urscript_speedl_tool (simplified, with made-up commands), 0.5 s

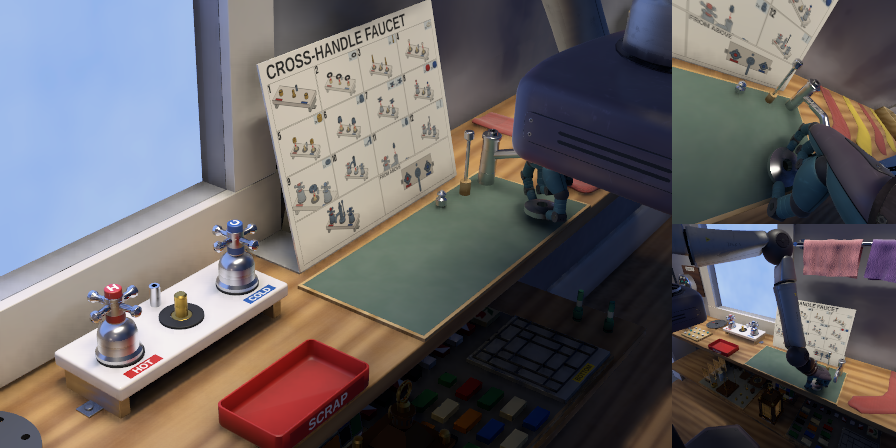R 329 714 1402, 0 100 0, -29 0 96, 30, tips 16 16 108, 16 78 108, 6 45 63, -10 42 56, -22 42 51. Base. Camera 734, 1 47 88, 100 -1 0

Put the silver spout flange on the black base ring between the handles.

speedl(in_tool([0.192, -0.067, -0.069, 0.00, -0.01, 0.05]), a=5)
rq_move(216)
set_thumb([0.000, 0.000, 0.000])
set_index([0.000, 0.000, 0.000])
set_middle([0.000, 0.000, 0.000])
set_ring([0.000, 0.000, 0.000])
set_little([0.000, 0.000, 0.000])
set_base([0.000, 0.000, 0.000])
